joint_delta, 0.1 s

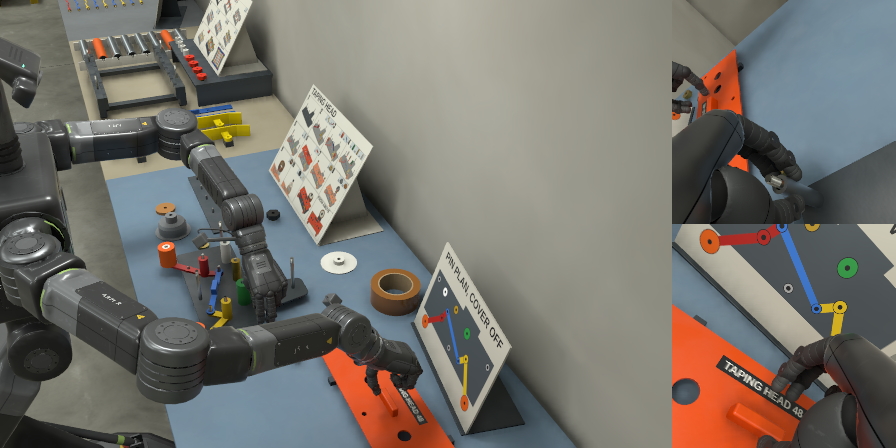R joints 90 62 -105 76 80 -38 22, 579 -440 73, 0 0 -100, 100 0 0, 38, tips 15 20 124, 24 73 125, 6 73 125, -10 40 66, -21 39 60. L joints 86 5 -100 85 91 -40 -8, 410 -169 82, 1 -3 -100, -8 100 -3, 8, tips 16 -35 124, 24 -59 125, 6 -58 125, -10 -37 59, -22 -42 51. Torso joints 332. Base. Camera 128 -1243 1063, 32 76 -56, 92 -38 1

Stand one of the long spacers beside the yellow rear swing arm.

R500500500500500500500501t500500500i500500500m500500500r500500500l501500500 L512502510506508488503503t500502500i500499500m500499500r500500499l500500500 B500500500
